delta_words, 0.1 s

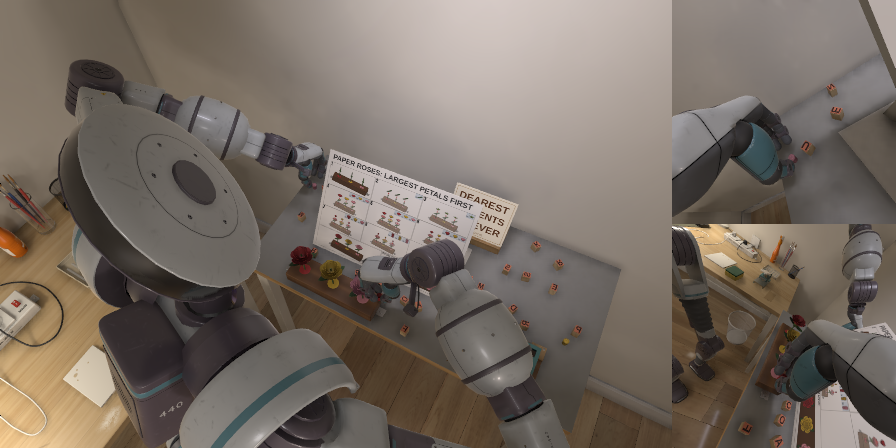R 26 1051 512, 0 100 0, -84 1 55, 3, tips 22 45 153, 34 67 154, 9 69 155. L -160 1145 969, 0 100 0, -49 0 -87, 27, tips 22 -35 153, 34 -82 155, 9 -82 154. Base. Camera 1200, -6 82 57, 100 8 0

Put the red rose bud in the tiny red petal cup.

R left 62 up 16 away 20 cw 2 close 3t500508497i499497499m500495498 L right 0 close 1t500500500i500500500 B500500500
